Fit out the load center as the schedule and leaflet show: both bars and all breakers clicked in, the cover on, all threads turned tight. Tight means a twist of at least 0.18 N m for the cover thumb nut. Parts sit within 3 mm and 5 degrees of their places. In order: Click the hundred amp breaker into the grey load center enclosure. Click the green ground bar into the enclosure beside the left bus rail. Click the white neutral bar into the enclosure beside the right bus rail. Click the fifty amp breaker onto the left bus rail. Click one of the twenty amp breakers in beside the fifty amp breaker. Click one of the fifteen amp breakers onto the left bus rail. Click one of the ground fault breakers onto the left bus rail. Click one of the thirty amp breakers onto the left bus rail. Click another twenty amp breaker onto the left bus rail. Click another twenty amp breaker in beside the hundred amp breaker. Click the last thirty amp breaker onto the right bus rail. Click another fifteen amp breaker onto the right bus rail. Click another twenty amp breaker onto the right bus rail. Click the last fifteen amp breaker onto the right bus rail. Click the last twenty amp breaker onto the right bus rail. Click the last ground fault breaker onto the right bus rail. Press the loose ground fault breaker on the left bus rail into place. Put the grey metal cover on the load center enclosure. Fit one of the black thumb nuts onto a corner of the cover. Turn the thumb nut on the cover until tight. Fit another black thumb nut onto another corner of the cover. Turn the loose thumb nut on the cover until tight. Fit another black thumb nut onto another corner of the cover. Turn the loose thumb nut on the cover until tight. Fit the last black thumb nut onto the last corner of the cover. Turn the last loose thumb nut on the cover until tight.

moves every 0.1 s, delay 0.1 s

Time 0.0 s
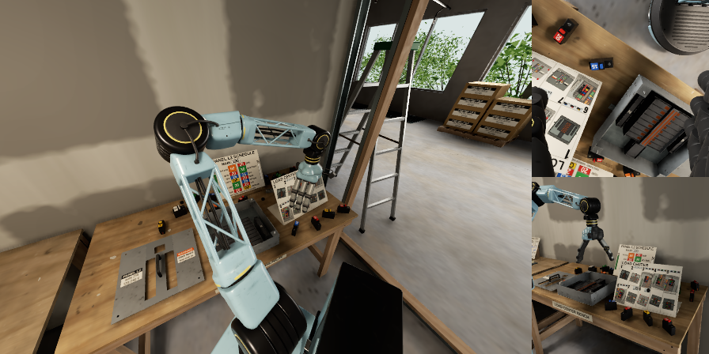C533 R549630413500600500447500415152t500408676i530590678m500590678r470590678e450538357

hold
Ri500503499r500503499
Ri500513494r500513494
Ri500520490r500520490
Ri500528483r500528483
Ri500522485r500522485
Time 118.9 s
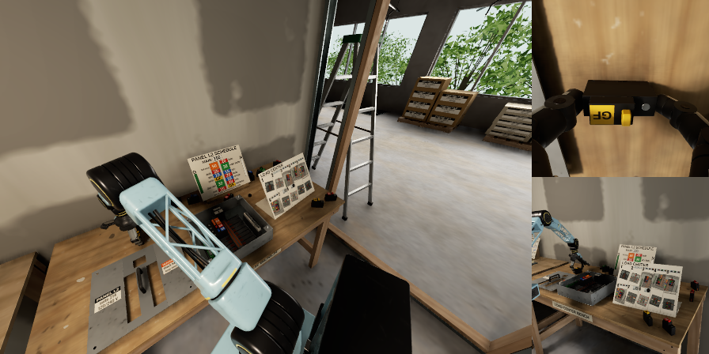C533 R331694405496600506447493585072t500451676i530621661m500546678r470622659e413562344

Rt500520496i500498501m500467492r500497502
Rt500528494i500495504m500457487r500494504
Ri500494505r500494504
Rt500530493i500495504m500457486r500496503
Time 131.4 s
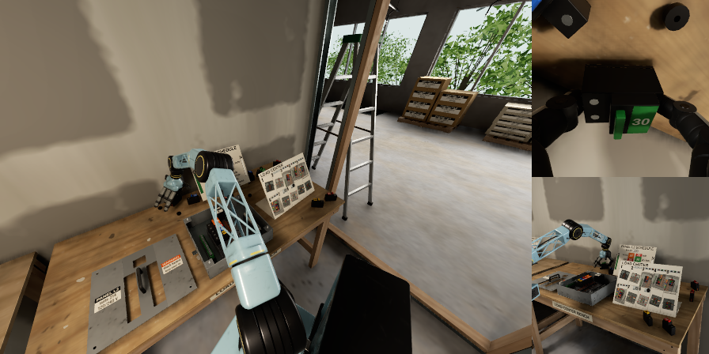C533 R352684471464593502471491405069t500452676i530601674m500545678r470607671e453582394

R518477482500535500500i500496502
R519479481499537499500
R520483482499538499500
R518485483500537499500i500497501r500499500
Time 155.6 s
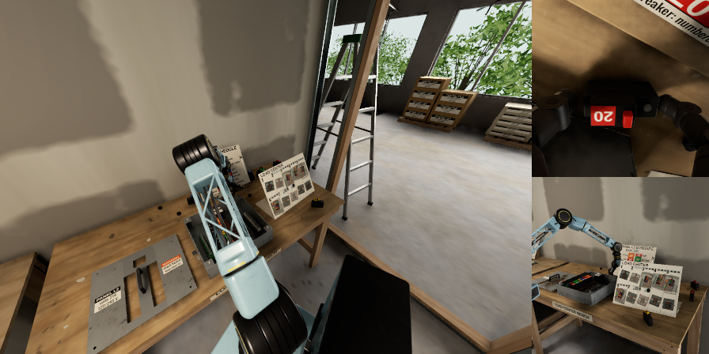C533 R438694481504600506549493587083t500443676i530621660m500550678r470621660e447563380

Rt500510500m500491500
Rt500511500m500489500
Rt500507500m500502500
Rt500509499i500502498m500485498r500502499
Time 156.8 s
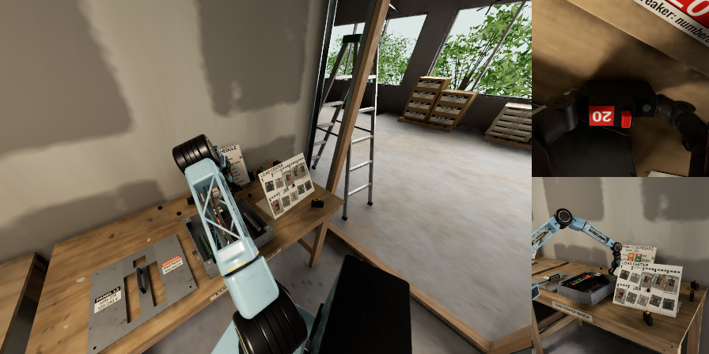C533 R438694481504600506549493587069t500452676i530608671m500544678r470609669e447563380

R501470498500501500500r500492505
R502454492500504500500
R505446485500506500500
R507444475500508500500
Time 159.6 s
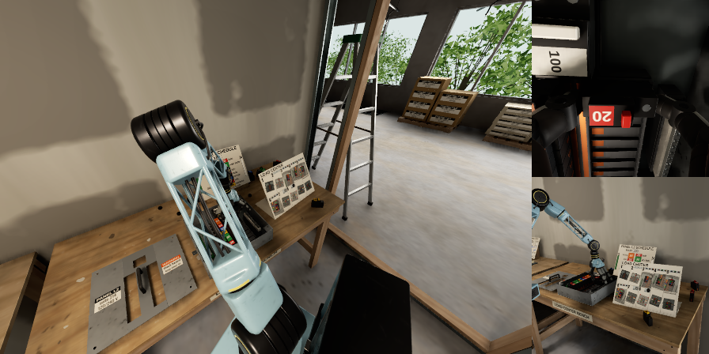C533 R452684432506600504579493560069t500452676i530608670m500544678r470599675e450532348

R500510500
R500513500
R500513500
hold
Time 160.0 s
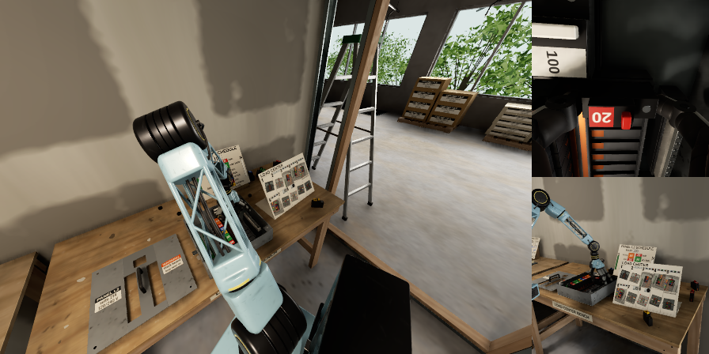C533 R452685433505600504579494561069t500452675i530608670m500544677r470599675e449533350

hold
R500504500
R500497500
R500496500
hold
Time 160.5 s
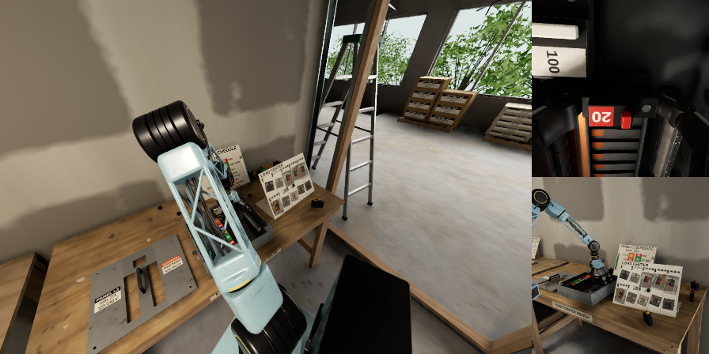C533 R452684432505600504579494561069t500451675i530608670m500544677r470599675e450532348

hold
Rt500493500i500506496m500510500r500511493
Rt500489500m500514500r500515491
Rt500486499i500506496m500514500r500515491
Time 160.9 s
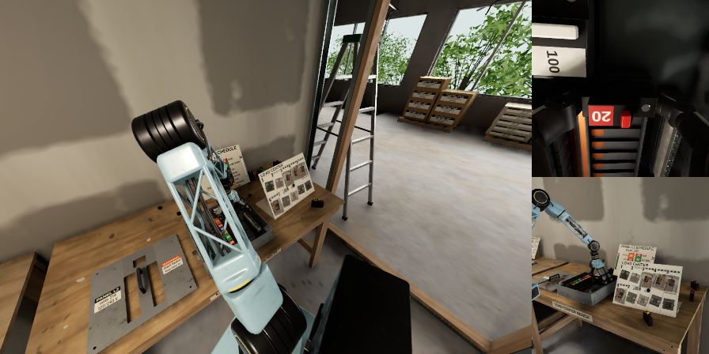C533 R452684432506600504579493561073t500449676i530611668m500546678r470604672e450532348

Rt500491499i500506496r500512491
Rt500495499i500505496m500498500r500506495
R498501499t500499500i500505495m500494500r500506495
Rt500502500i500505495m500493500
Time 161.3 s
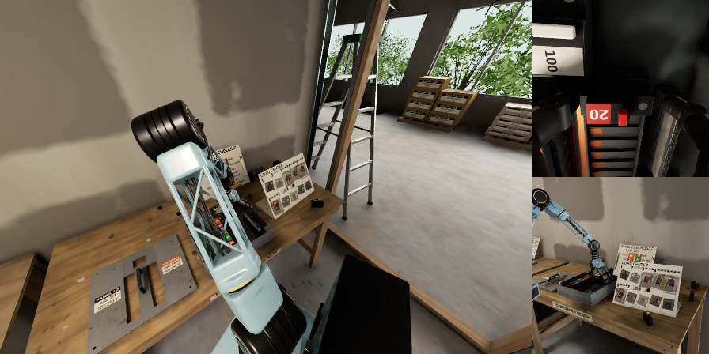C533 R453684432506600504579493560088t500444675i530616665m500555678r470615665e450532348

Rt500505500
Rt500507500i500506495r500506495
Rt500507501
Rt500502501r500505495
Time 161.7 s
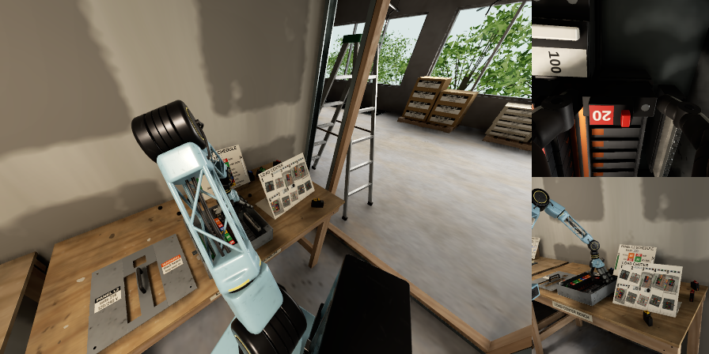C533 R452684432505600504579493560078t500449675i530616664m500550678r470619662e450532348

Rt500499501i500506495r500505495
R501499500t500496500
R500497500t500495499i500505495
R500493500t500494499i500505495
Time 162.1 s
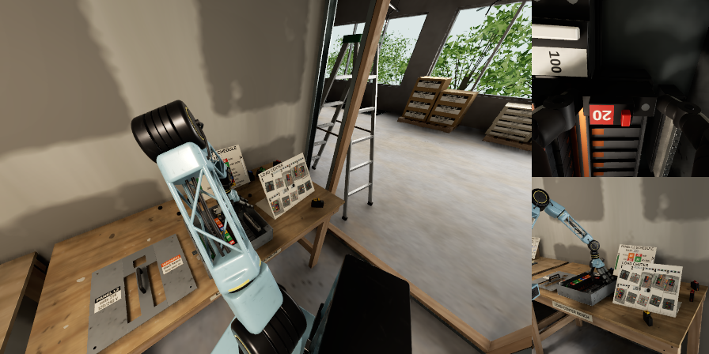C533 R452683432506600504579493560079t500448676i530621660m500550678r470621660e450532348

R500487500t500498499r500505495
R500481500t500501500
R499473499
R494468497i500505495r500505495
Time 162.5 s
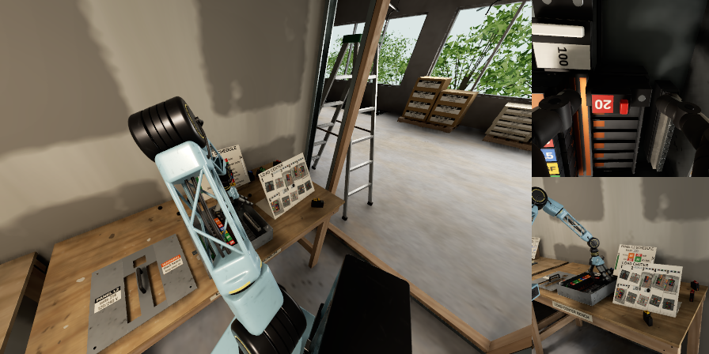C533 R452677432505600504579493560081t500445675i530621660m500550678r470621660e451530345

R475471491
R457479484e486495475
R445491480i500505495
R445499480
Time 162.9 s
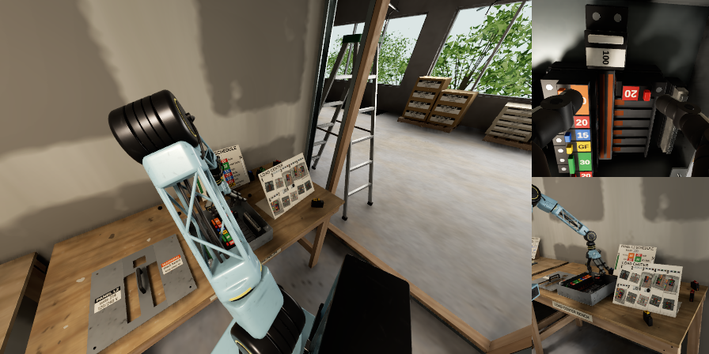C533 R440667428505600504579493560080t500447675i530621660m500550678r470621660e450526336

R456503484
R468504488
R483502494m500501500
hold
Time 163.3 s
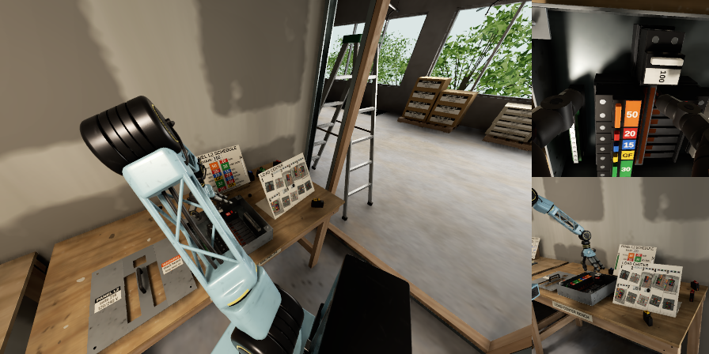C533 R424668422506600504579493560080t500447675i530621660m500550678r470621660e443527331

hold
hold
B500500499
B506500492
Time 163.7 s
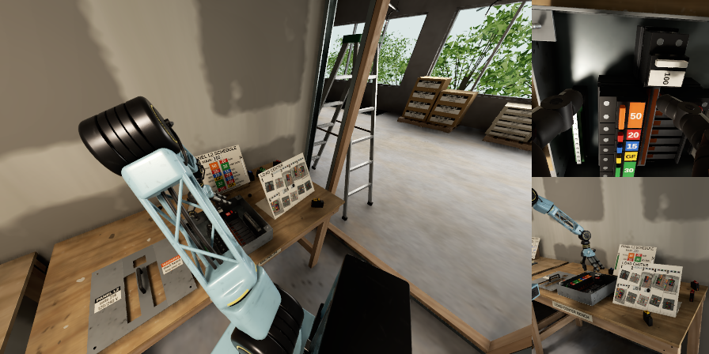C533 R423668422506600504579493560081t500447675i530621660m500551678r470621660e442528330

R500500500 B517500479
B531499463
R499502502 B542498449
R501500502 B550497439
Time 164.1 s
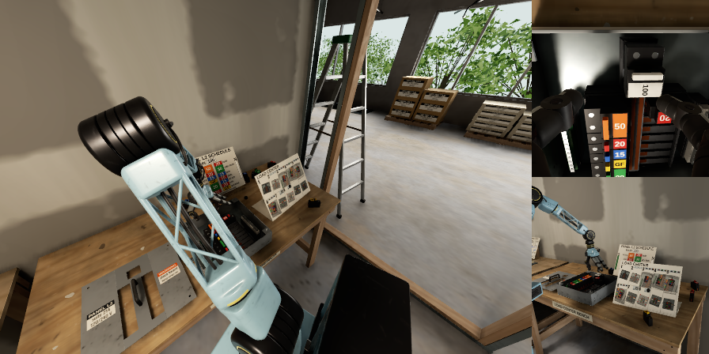C533 R423668422506600504579493560081t500447675i530621660m500551678r470621660e443528328

R502500502 B555497434
B557496431
B556496432
B552497438
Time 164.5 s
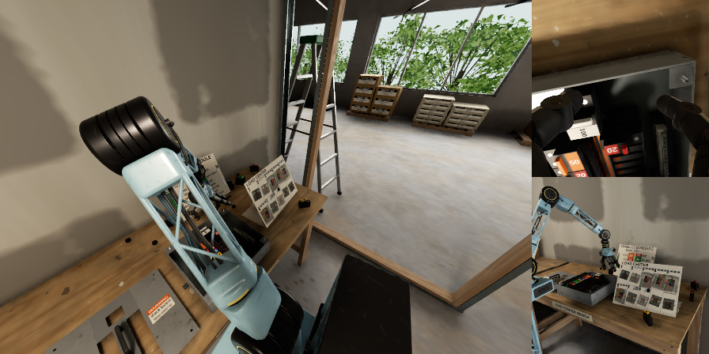C533 R424668422506600504579493560081t500447675i530621660m500551678r470621660e444528327

B544498449
R499499498 B534499460
B521499475
hold
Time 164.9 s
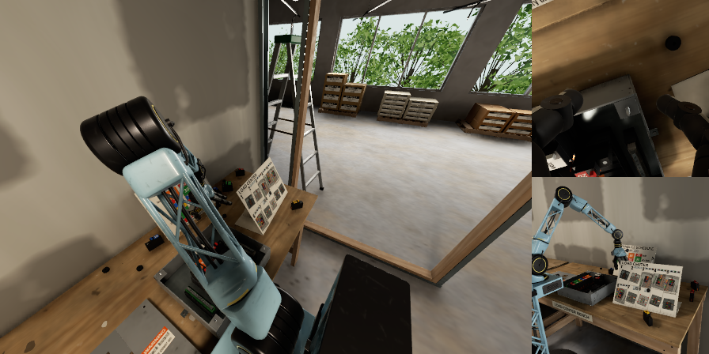C533 R423668422506600504579493560081t500447675i530621660m500551678r470621660e443528329

R500499498
hold
hold
hold
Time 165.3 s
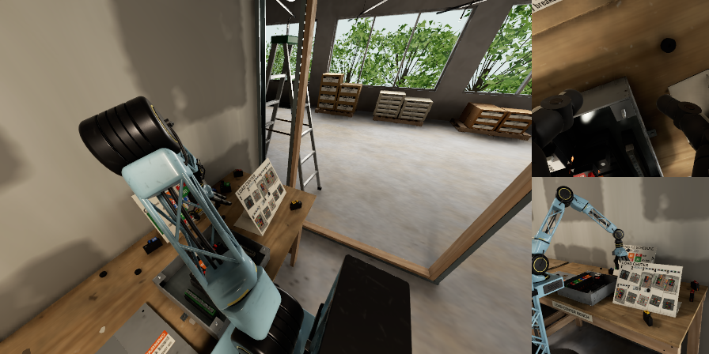C533 R423668422506600504579493560081t500447675i530621660m500551678r470621660e442528330

hold
hold
hold
R502502516500497500500t500503500i500504497m500497500r500504497
R504504533500494500500t500505500m500495500
